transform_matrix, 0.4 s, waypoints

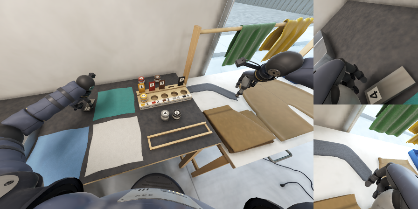R 560 -370 1033, 0 1 -100, 94 -35 0, 38, tips 15 10 124, 15 83 126, 6 44 74, -10 40 66, -22 39 60. L 490 478 889, 0 1 -100, 12 -99 -1, 36, tips 15 -12 125, 15 -82 126, 6 -44 74, -10 -40 66, -21 -39 60. Base. Head 5 50. Camera 127 7 1392, 64 6 -77, 9 -100 0
right matrix: 0.346 0.938 0.002 0.560 0.938 -0.346 0.008 -0.370 0.009 -0.001 -1.000 1.033; gripper: 0.038; thumb: 0.015 0.010 0.124; index: 0.015 0.083 0.126; middle: 0.006 0.044 0.074; ring: -0.010 0.040 0.066; little: -0.022 0.039 0.060
left matrix: 0.992 0.124 0.000 0.490 0.124 -0.992 0.012 0.478 0.001 -0.012 -1.000 0.889; gripper: 0.036; thumb: 0.015 -0.012 0.125; index: 0.015 -0.082 0.126; middle: 0.006 -0.044 0.074; ring: -0.010 -0.040 0.066; little: -0.021 -0.039 0.060
base: 0.000 0.000 0.000
head: 0.086 0.871

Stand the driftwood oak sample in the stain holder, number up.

right matrix: 0.346 0.938 0.002 0.560 0.938 -0.346 0.008 -0.370 0.008 -0.001 -1.000 1.033
left matrix: 0.992 0.124 -0.001 0.489 0.124 -0.992 0.021 0.479 0.001 -0.021 -1.000 0.873
head: 0.088 0.872
